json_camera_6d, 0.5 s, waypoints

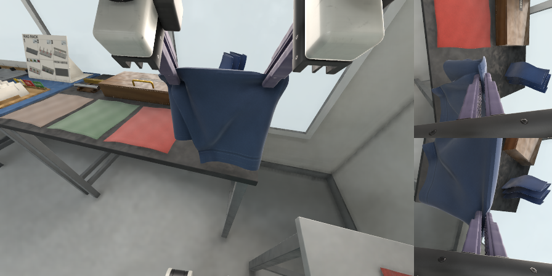R 128 -121 279, 4 12 99, 9 -99 12, 7. L -71 -133 294, 3 12 99, 9 -99 12, 7. Base. Head 6 43. Camera 442, 0 -73 -68
{"right": {"position": [0.128, -0.121, 0.279], "rotation": [-0.996, -0.082, 0.046, 0.087, -0.989, 0.117], "gripper": 0.007}, "left": {"position": [-0.071, -0.133, 0.294], "rotation": [-0.995, -0.085, 0.045, 0.090, -0.989, 0.121], "gripper": 0.007}, "base": [0.000, 0.000, 0.000], "head": [0.099, 0.749]}

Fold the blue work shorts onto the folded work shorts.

{"right": {"position": [0.129, -0.122, 0.282], "rotation": [-0.996, -0.081, 0.048, 0.086, -0.989, 0.120], "gripper": 0.007}, "left": {"position": [-0.071, -0.134, 0.296], "rotation": [-0.996, -0.081, 0.045, 0.087, -0.988, 0.124], "gripper": 0.005}, "base": [0.039, 0.000, -0.014], "head": [0.101, 0.749]}
